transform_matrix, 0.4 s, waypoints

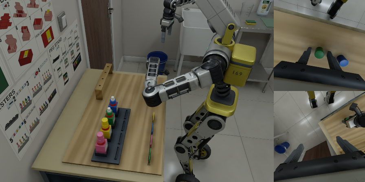R 389 -109 295, 0 0 -100, 0 100 0, 110. L 374 122 28, 0 0 -100, -31 95 0, 53. Base. Camera 19 1125 899, 32 -70 -64, -90 -43 2
right matrix: -1.000 0.000 0.000 0.389 0.000 1.000 0.000 -0.109 0.000 0.000 -1.000 0.295; gripper: 0.110
left matrix: -0.950 -0.313 -0.002 0.374 -0.313 0.950 0.001 0.122 0.002 0.002 -1.000 0.028; gripper: 0.053
base: 0.000 0.000 0.000

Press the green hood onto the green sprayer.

left matrix: -0.950 -0.313 -0.002 0.373 -0.313 0.950 0.001 0.121 0.001 0.001 -1.000 0.028; gripper: 0.015
